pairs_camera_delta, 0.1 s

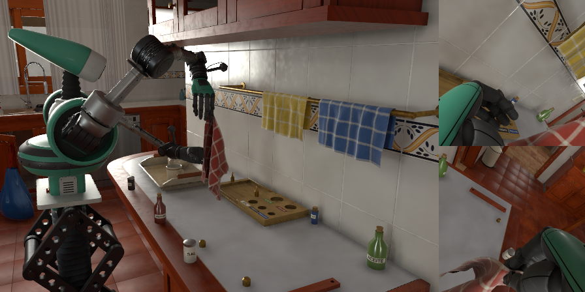R -40 -106 1303, 1 97 23, 28 22 -93, 0, tips 14 49 123, 23 54 127, 4 51 126, -12 47 121, -28 49 109. L -67 50 1494, 36 30 -88, -93 9 -35, 36, tips 15 -21 124, 21 -72 125, 4 -72 125, -13 -73 122, -28 -75 109. Base. Camera 591, -1 -97 -23

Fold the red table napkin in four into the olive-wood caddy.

R: thumb thumb_x=+6 thumb_y=+34 thumb_z=-21 index index_x=-4 index_y=-26 index_z=-12 middle middle_x=+1 middle_y=-11 middle_z=-6 ring ring_x=+0 ring_y=+0 ring_z=+0 little little_x=+0 little_y=+0 little_z=+0 | L: grip=+1 thumb thumb_x=+0 thumb_y=+1 thumb_z=+0 index index_x=+0 index_y=+0 index_z=+0 middle middle_x=+0 middle_y=+0 middle_z=+0 ring ring_x=+0 ring_y=-1 ring_z=+0 little little_x=+0 little_y=-1 little_z=+0 | base forward=+0 left=+0 turn_left=+0.0
